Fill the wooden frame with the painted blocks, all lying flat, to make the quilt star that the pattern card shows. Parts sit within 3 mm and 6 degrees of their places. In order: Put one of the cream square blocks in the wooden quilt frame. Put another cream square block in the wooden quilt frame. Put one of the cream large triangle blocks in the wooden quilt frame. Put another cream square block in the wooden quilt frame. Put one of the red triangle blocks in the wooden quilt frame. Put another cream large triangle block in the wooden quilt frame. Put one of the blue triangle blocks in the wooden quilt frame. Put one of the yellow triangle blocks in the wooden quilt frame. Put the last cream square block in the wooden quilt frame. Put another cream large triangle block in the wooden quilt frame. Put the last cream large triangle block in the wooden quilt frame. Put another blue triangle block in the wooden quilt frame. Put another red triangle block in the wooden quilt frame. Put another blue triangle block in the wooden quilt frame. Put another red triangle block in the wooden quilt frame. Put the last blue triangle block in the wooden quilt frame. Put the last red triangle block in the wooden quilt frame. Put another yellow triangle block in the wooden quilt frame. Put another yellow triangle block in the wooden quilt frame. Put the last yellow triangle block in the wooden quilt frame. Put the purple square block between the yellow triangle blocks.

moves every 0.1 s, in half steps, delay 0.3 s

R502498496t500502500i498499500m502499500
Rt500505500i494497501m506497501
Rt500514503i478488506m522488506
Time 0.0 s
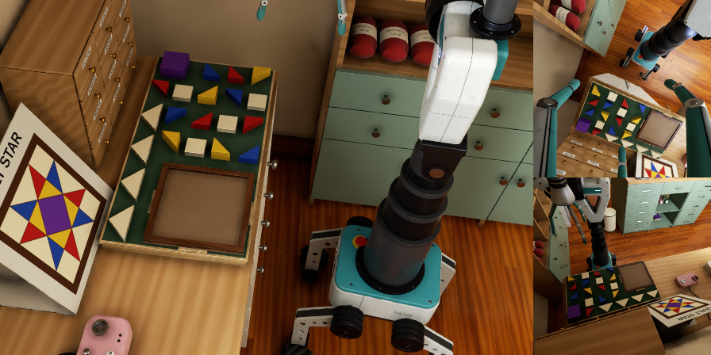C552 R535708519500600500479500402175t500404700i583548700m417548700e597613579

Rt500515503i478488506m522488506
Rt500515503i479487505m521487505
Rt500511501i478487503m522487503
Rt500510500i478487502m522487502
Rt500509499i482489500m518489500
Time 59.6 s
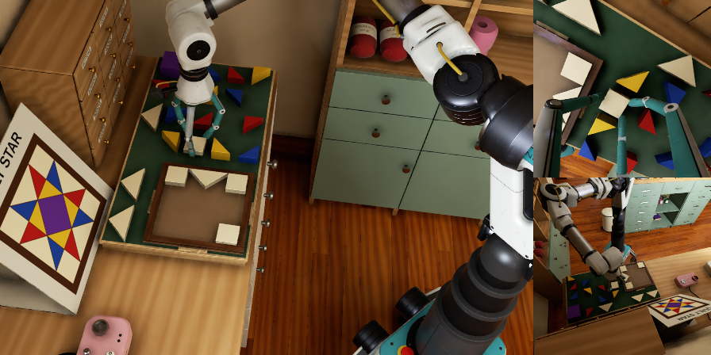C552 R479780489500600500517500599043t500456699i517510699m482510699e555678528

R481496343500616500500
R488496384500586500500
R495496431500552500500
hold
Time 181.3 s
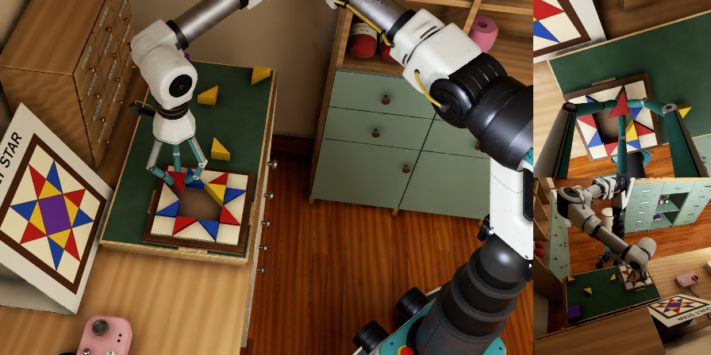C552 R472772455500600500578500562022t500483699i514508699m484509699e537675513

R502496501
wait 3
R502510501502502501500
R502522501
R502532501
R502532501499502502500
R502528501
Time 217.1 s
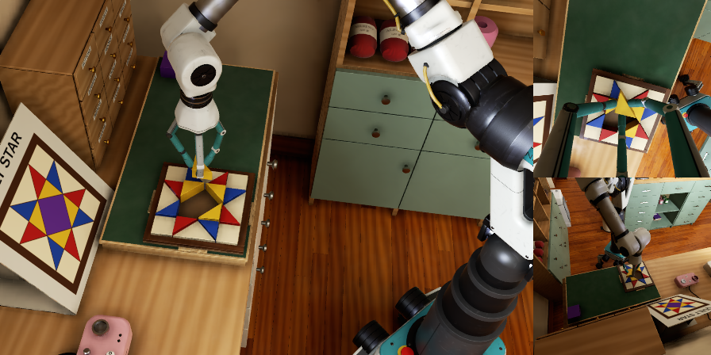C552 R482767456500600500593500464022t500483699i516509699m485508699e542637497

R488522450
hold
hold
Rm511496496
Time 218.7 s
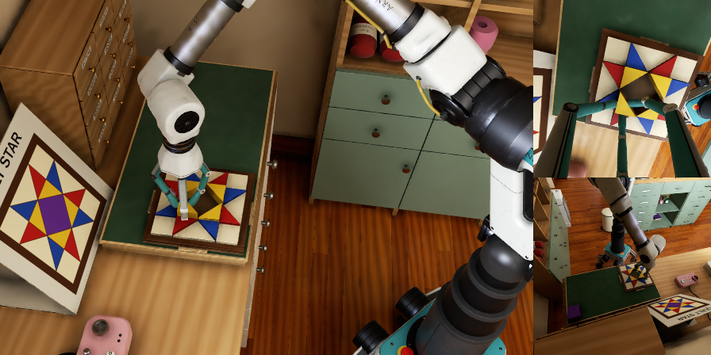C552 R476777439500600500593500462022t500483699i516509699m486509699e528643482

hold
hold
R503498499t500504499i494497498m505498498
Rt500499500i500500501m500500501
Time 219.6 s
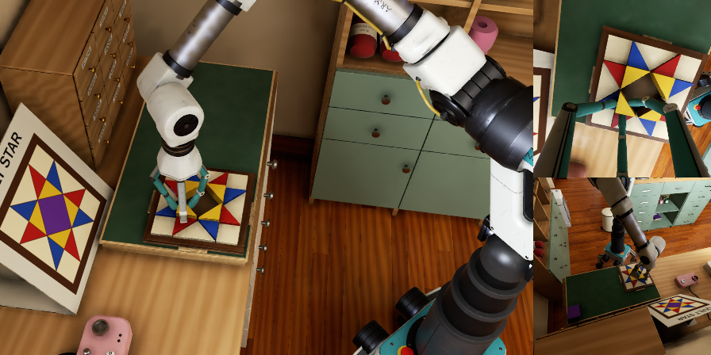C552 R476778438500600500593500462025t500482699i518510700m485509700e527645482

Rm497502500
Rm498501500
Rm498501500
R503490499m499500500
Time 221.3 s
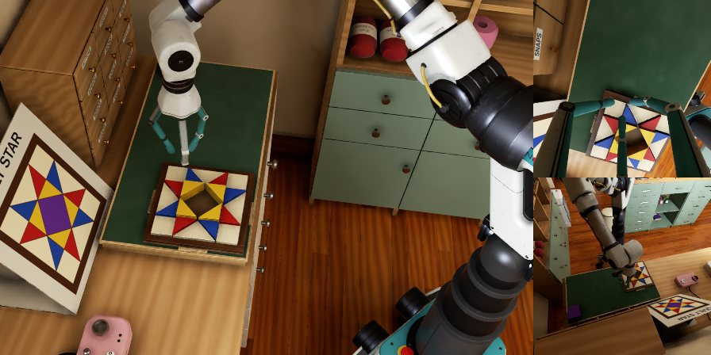C552 R473771477500600499596500471033t500477699i520511700m480511699e543647506

R493496665502490501500
R492496662502488501500
R493496665502488501500
R491496664502488501500
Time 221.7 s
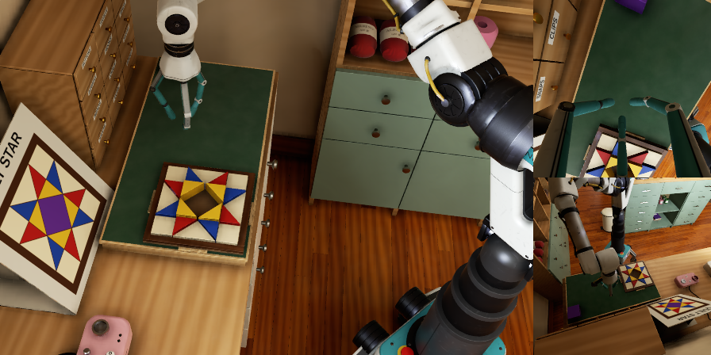C552 R471771500500600499597500476033t500477699i520511700m480511699e548650512

R493496665502488501500
R493496665502488501500
R494504650502490501500
R495518624502492501500
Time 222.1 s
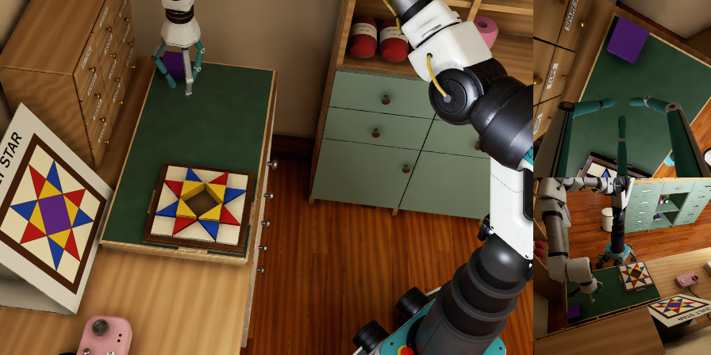C552 R469771529500600499599500483033t500477699i520511700m480511699e551658519

R497524585502494501500
R502518547
R503506521
hold
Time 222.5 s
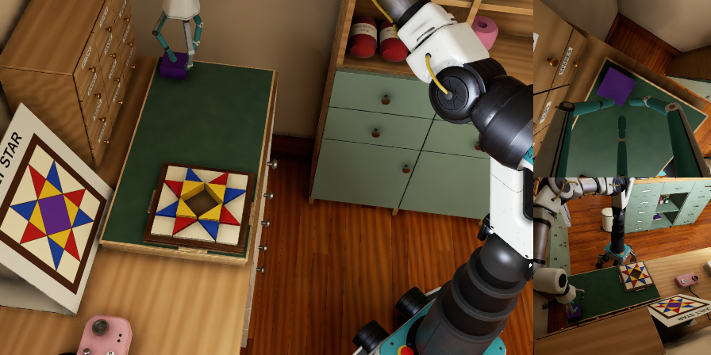C552 R468773548500600499599500488033t500477699i520511700m480511699e550666521

hold
hold
hold
Rt500493501i503502499m496502500
hold
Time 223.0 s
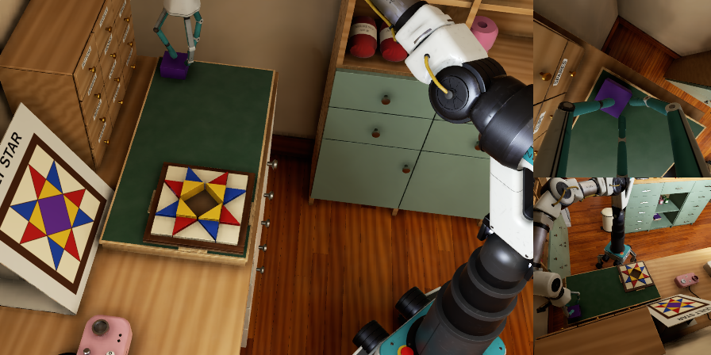C552 R468775553500600499599500489033t500477699i520511700m480511699e549670522

Rt500493501i504502500m496502500
Rt500493501i505503500m496503500
Rt500493501i505503501m496503500
Rt500493501i505503500m496503500
Rt500493501m497502500
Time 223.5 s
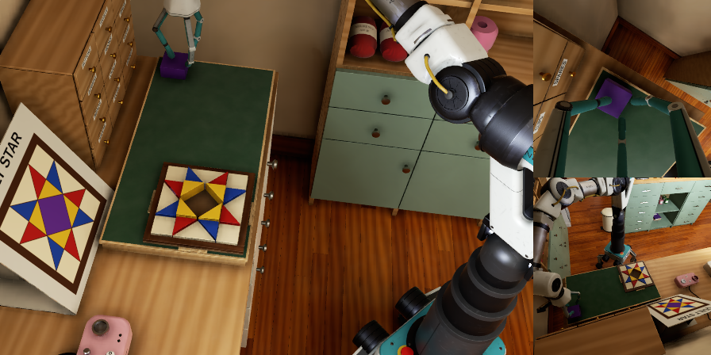C552 R468775553500600500599500489043t500470700i523513699m477513699e549670522

Rt500493501m498501500
Rt500493500
Rt500493500
Rt500493500
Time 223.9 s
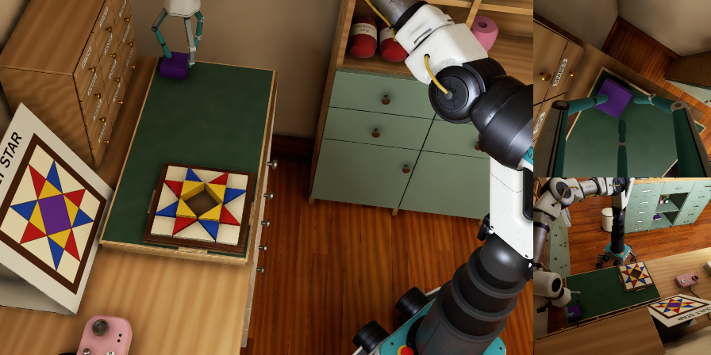C552 R468775553500600500599500489057t500461702i528516699m472517699e549670522

Rt500493500
Rt500493500
Rt500494500
Rt500494499
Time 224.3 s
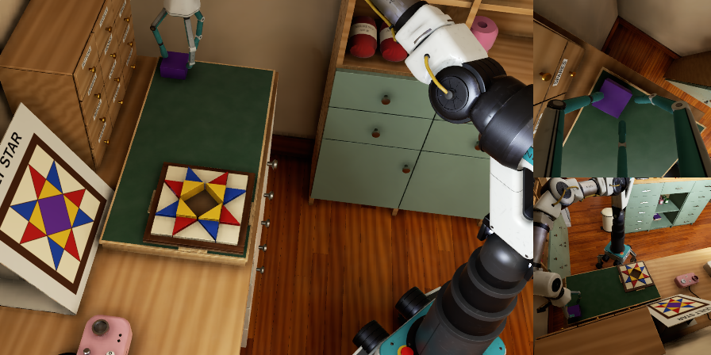C552 R468775553500600500599500489064t500452702i529517699m471517699e549670522

Rt500495499
Rt500496499
Rt500495499
R505496498t500495499
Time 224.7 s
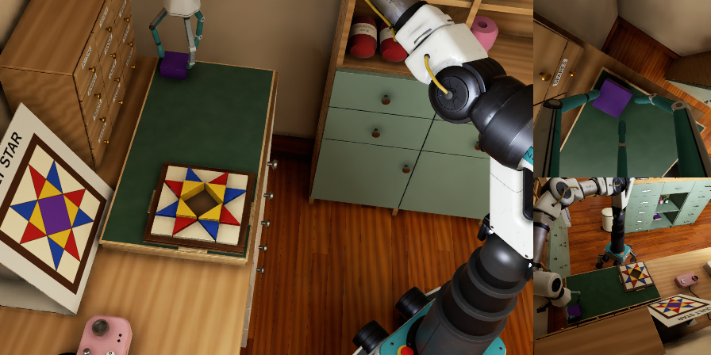C552 R468775553500600500599500489069t500444702i529517699m471517699e549670522

Rt500495499
Rt500496499
hold
Rt500498500
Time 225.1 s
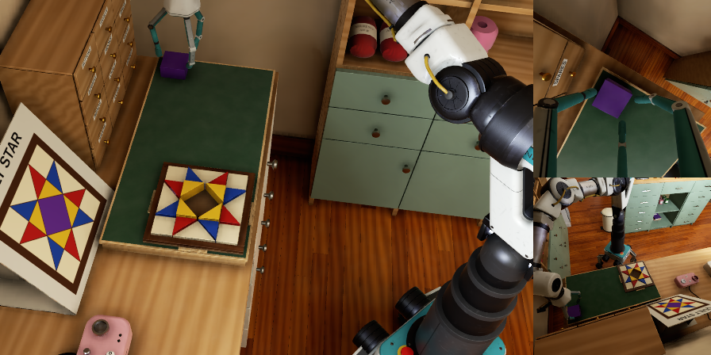C552 R468775553500600500599500489074t500437700i529517699m471517699e549670522

hold
R503502499
R504514497
R504522497
R504522497
R504516497
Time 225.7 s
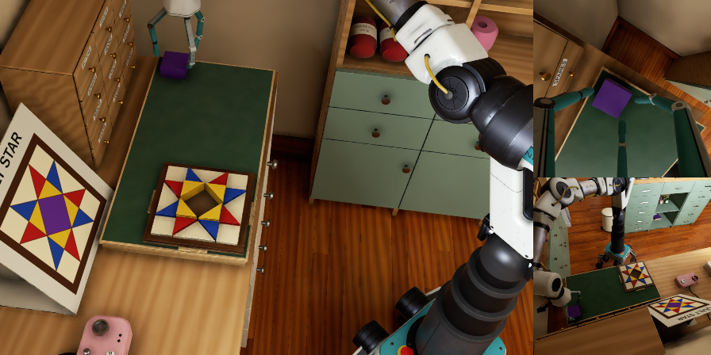C552 R468775553500600500599500489077t500433700i529517699m471517699e549670522

hold
hold
hold
R504498500
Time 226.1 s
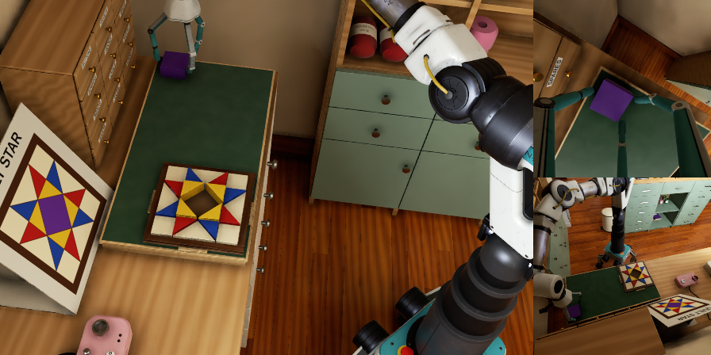C552 R468778553500600500599500489077t500433700i529517699m471517699e548672522

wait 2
Rt500507500i497498500m503498500
hold
Rt500507500i497498500m503498500
Rt500506500i497498500m503498500
Rt500507500i497498500m503498500
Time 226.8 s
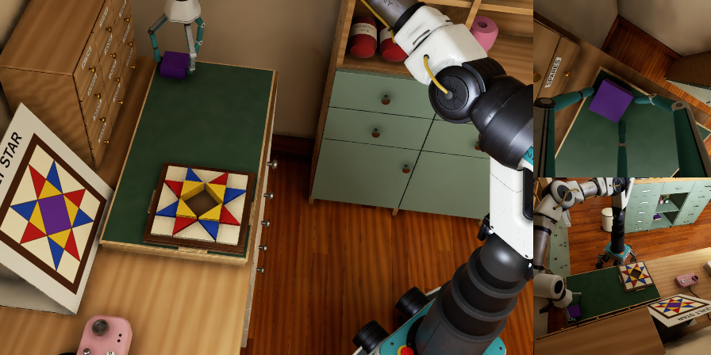C552 R468779553500600500599500489075t500434700i529516699m472517699e548672522

Rt500507500i497498500m503498500
Rt500507500m503498500
Rt500507500i497498501m503497501
Ri498497501m502496500
Ri498496500m502494500
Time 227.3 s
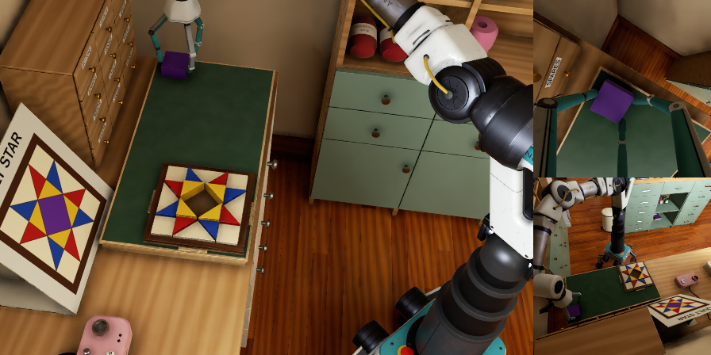C552 R468779553500600500599500489063t500443700i524515700m476515700e548672522

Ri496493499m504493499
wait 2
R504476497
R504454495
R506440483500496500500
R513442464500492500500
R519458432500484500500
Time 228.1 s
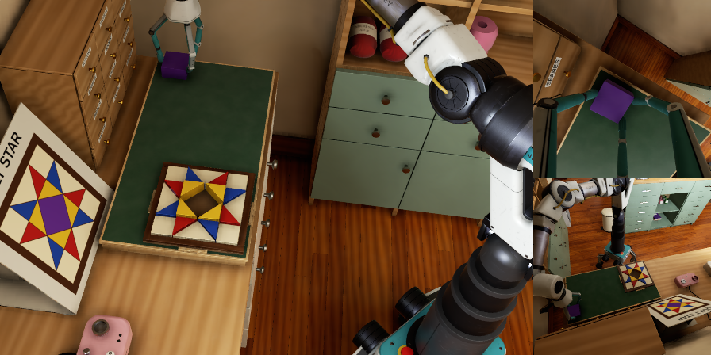C552 R468779553500600500599500489062t500442700i523514701m477514701e548672522

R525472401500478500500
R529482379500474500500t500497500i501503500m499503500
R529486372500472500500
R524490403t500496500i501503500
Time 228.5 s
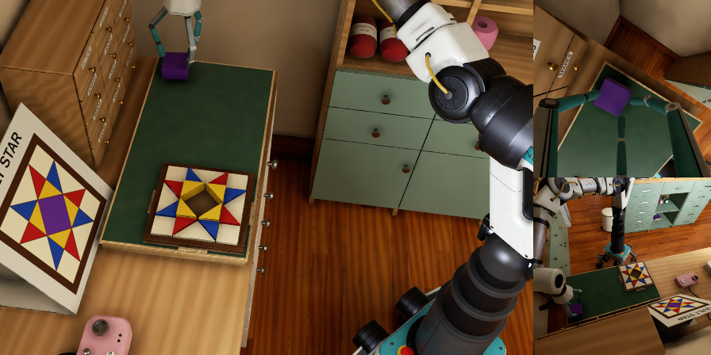C552 R469771548500600500600500493052t500448700i521509700m480509700e551665521

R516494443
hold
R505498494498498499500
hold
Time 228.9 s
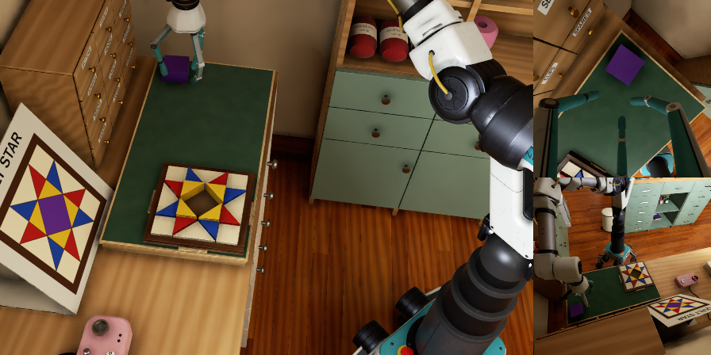C552 R473768529500600501600500507057t500445700i521512700m479512700e555654520

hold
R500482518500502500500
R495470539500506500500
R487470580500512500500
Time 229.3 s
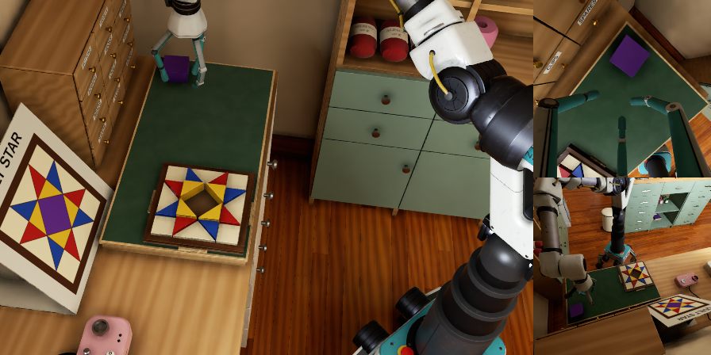C552 R473769527500600500600500508057t500444700i521512700m479512700e555654520

R482486609500516500500
R480528612500516500500
R483564596502514501500
R491562562
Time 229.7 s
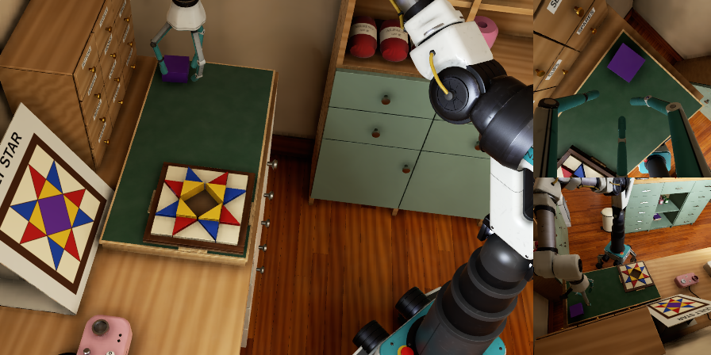C552 R472765535500600500600500505057t500444700i521512700m479512700e554657520

R498540532
hold
hold
hold
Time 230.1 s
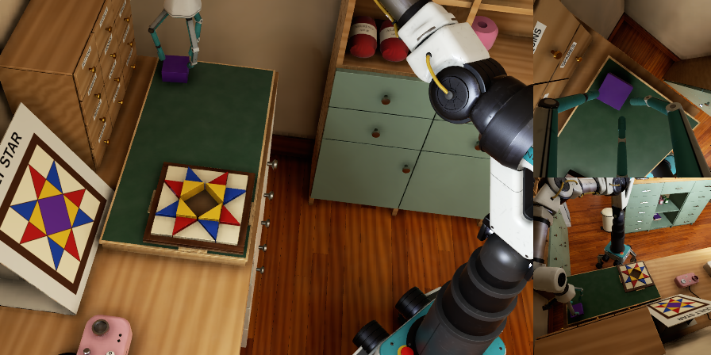C552 R469772548501600499600499498057t500444700i521512700m479512700e550666521

R503496499
Rt500493500i503502500m497502500
hold
Rt500493500i503502500m497502500
